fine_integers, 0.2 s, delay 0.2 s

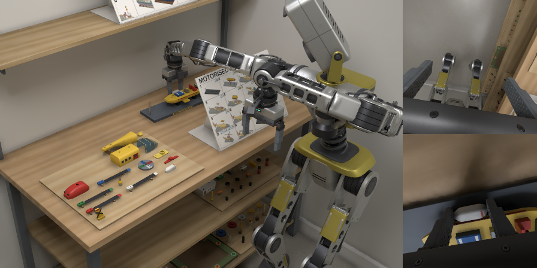R 41 -763 54, -1 0 -100, -100 7 1, 50. L 403 2 322, 0 0 -100, 0 -100 0, 110. Base. Camera 1505 817 1200, -61 -59 -54, -70 71 2
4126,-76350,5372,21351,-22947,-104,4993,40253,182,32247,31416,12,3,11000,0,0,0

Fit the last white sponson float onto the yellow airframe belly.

4134,-76348,5677,21356,-22953,-97,6493,40255,182,32235,31416,11,3,11000,13,0,0
